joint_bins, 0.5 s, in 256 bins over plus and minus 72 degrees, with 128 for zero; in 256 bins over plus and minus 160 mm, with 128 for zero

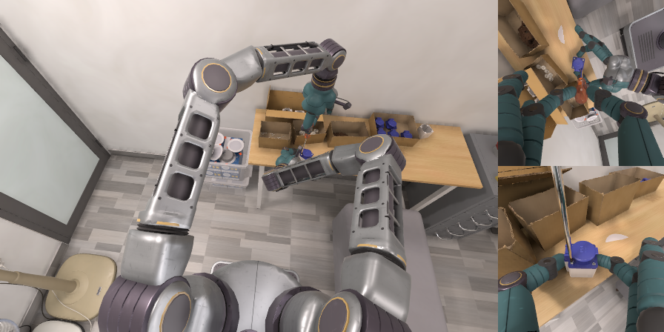R joints 20 89 23 96 25 -86 52, 804 -197 35, 73 -48 -50, -54 -84 2, 56, tips 0 -44 223, 37 138 227, 0 40 224, -37 125 232. L joints -6 74 41 61 -60 74 29, 796 -175 297, 1 -3 -100, -92 40 -2, 19, tips 0 26 231, 37 -124 233, 0 -21 233, -37 -124 232. Torso joints 230. Camera 47 6 1167, 50 6 -86, 12 -99 0

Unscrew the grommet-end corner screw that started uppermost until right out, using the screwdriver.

128 128 128 128 128 128 128 52 128 128 128 128 128 128 128 128 128 128 128 128 130 132 137 124 122 135 36 5 128 128 128 128 128 128 128 128 128 128 128 128 128
